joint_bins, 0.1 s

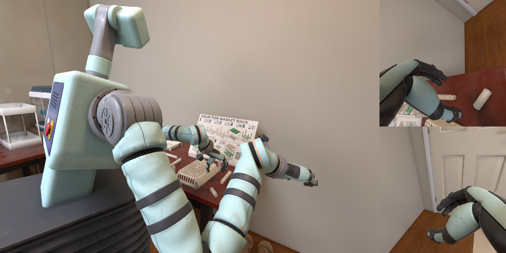R joints 12 37 15 127 32 -91 125, 532 -430 824, 72 19 -67, 30 -95 5, 34, tips 12 16 104, 20 62 105, 5 62 105. L joints 74 8 -63 87 51 -106 81, 518 -116 734, 12 22 -97, -87 50 0, 55, tips 13 -6 105, 20 -73 106, 5 -73 106. Torso joints 132. Base. Camera -49 -603 1109, 63 74 -24, 77 -64 2

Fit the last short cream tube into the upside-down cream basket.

128 128 128 128 128 128 128 107 128 128 128 128 128 128 128 128 128 128 128 128 128 127 129 128 173 128 128 128 128 128 128 128 128 128 128 128 128 128
